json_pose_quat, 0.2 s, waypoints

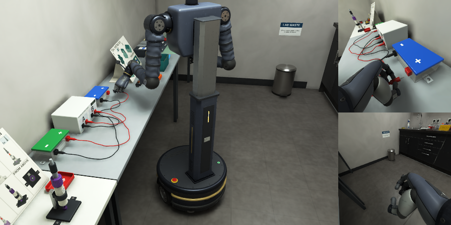R 437 -292 104, 61 -8 -79, -12 -99 1, 13, tips 17 27 106, 17 67 107, 6 43 74, -10 40 66, -22 39 59. L 361 407 46, 31 29 -91, 69 -72 1, 1, tips 19 -35 106, 19 -56 107, 7 -46 62, -10 -43 55, -22 -42 50. Base. Camera -1361 915 885, 76 -41 -50, -48 -88 -2
{"right": {"position": [0.437, -0.292, 0.104], "rotation": [0.025, 0.945, -0.054, 0.323], "gripper": 0.013, "thumb": [0.017, 0.027, 0.106], "index": [0.017, 0.067, 0.107], "middle": [0.006, 0.043, 0.074], "ring": [-0.010, 0.040, 0.066], "little": [-0.022, 0.039, 0.059]}, "left": {"position": [0.361, 0.407, 0.046], "rotation": [0.077, -0.906, -0.364, -0.201], "gripper": 0.001, "thumb": [0.019, -0.035, 0.106], "index": [0.019, -0.056, 0.107], "middle": [0.007, -0.046, 0.062], "ring": [-0.010, -0.043, 0.055], "little": [-0.022, -0.042, 0.050]}, "base": [0.000, 0.000, 0.000]}

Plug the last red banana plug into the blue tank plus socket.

{"right": {"position": [0.436, -0.292, 0.105], "thumb": [0.018, 0.027, 0.106], "ring": [-0.010, 0.041, 0.066]}, "left": {"position": [0.354, 0.416, 0.035], "rotation": [0.089, -0.890, -0.402, -0.194], "gripper": 0.000, "thumb": [0.020, -0.047, 0.100], "index": [0.021, -0.046, 0.101], "ring": [-0.011, -0.044, 0.055], "little": [-0.022, -0.041, 0.051]}}
